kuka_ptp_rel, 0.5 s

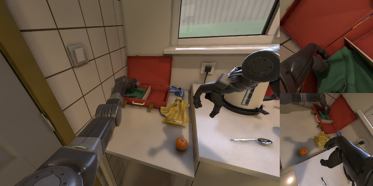R joints 94 -1 -58 72 75 -83 4, 514 142 1051, 0 0 -100, 43 90 0, 46, tips 15 17 124, 24 77 125, 6 78 125, -10 40 66, -21 39 60. L joints 72 40 13 25 25 -40 -26, 668 698 893, 35 16 -92, -84 -39 -39, 4, tips 15 -34 124, 23 -52 126, 8 -54 125, -10 -43 56, -22 -42 51. Torso joints 226. Base. Head 44 26. Camera 115 68 1337, 59 63 -50, 69 -72 -7

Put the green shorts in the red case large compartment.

R: GRIP(45.7)
L: PTP_REL {A1 2.79, A2 -0.01, A3 -0.08, A4 -6.56, A5 1.01, A6 3.95, A7 -3.48}
L: GRIP(0.0)
